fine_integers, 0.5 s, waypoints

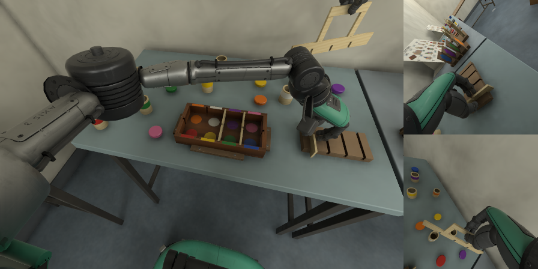R 668 -172 263, -1 1 -100, 89 45 -1, 1, tips 15 37 124, 24 52 126, 6 54 125, -10 42 56, -22 41 51. L 493 -179 35, 17 0 -98, -1 100 0, 17, tips 15 -31 124, 24 -63 125, 7 -63 126, -10 -40 65, -22 -39 59. Base. Camera 158 20 430, 56 18 -81, 24 -97 -5
66813,-17199,26345,-16332,-26679,-27,56,1518,3746,12434,2360,5240,12588,594,5365,12548,-989,4247,5604,-2178,4138,5071,49262,-17872,3530,-179,29669,1,1734,1506,-3059,12430,2418,-6263,12539,681,-6324,12584,-1005,-3983,6546,-2169,-3897,5938,0,0,0

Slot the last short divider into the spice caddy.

66824,-17197,26407,-16284,-26665,60,0,1765,4864,12094,2248,4516,12310,547,4986,12338,-1001,4271,5598,-2108,4057,5112,49257,-17868,3538,-179,29669,2,0,1518,-3953,12435,2380,-5195,12557,620,-5203,12535,-1007,-3988,6561,-2102,-3971,5857,9,-17,4
